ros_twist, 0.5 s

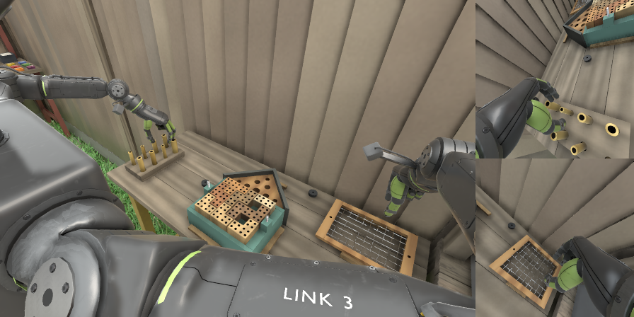R 541 -435 190, -1 -1 -100, 99 16 -1, 24, tips 15 20 124, 15 74 126, 6 44 74, -10 40 66, -22 39 59. L 451 311 114, 0 0 -100, -71 70 0, 46, tips 15 -15 124, 24 -76 125, 6 -76 125, -10 -40 66, -21 -39 60. Base. Camera 35 -377 593, 63 48 -60, 61 -79 1

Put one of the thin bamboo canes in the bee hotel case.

right_twist: {linear: {x: 0.000, y: 0.000, z: 0.000}, angular: {x: 0.00, y: 0.00, z: 0.00}}
right_gripper: {position: 0.024}
right_thumb: {thumb_x: 0.000, thumb_y: 0.000, thumb_z: 0.000}
right_index: {index_x: 0.000, index_y: 0.000, index_z: 0.000}
right_middle: {middle_x: 0.000, middle_y: 0.000, middle_z: 0.000}
right_ring: {ring_x: 0.000, ring_y: 0.000, ring_z: 0.000}
right_little: {little_x: 0.000, little_y: 0.000, little_z: 0.000}
left_twist: {linear: {x: 0.000, y: -0.001, z: -0.057}, angular: {x: 0.00, y: 0.00, z: 0.00}}
left_gripper: {position: 0.030}
left_thumb: {thumb_x: 0.000, thumb_y: -0.012, thumb_z: 0.000}
left_index: {index_x: 0.000, index_y: 0.016, index_z: 0.000}
left_middle: {middle_x: 0.000, middle_y: 0.016, middle_z: 0.000}
left_ring: {ring_x: 0.000, ring_y: 0.000, ring_z: 0.000}
left_little: {little_x: 0.000, little_y: 0.000, little_z: 0.000}
cmd_vel: {linear: {x: 0.000, y: 0.000}, angular: {z: 0.000}}
